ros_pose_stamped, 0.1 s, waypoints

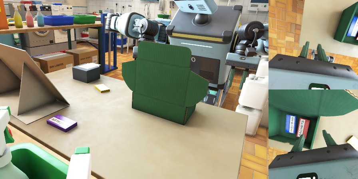R 561 -112 134, 31 14 -94, 46 -89 2, 62. L 455 248 145, 17 0 -98, -1 -100 0, 28. Base. Camera 1285 276 415, -79 -47 -39, -53 85 5
right_pose: {position: {x: 0.5609, y: -0.1120, z: 0.1340}, orientation: {x: -0.957, y: -0.234, z: -0.168, w: 0.030}}
right_gripper: {position: 0.0624}
left_pose: {position: {x: 0.4546, y: 0.2480, z: 0.1451}, orientation: {x: -0.996, y: 0.003, z: -0.088, w: 0.000}}
left_gripper: {position: 0.0283}
base: {forward: 0.0000, left: 0.0000, turn_left: 0.000}

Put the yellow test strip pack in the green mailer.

right_pose: {position: {x: 0.5605, y: -0.1746, z: 0.1287}, orientation: {x: -0.934, y: -0.322, z: -0.149, w: 0.039}}
left_pose: {position: {x: 0.4552, y: 0.2485, z: 0.1452}, orientation: {x: -0.996, y: 0.002, z: -0.094, w: 0.001}}
base: {forward: -0.0002, left: 0.0002, turn_left: 0.000}
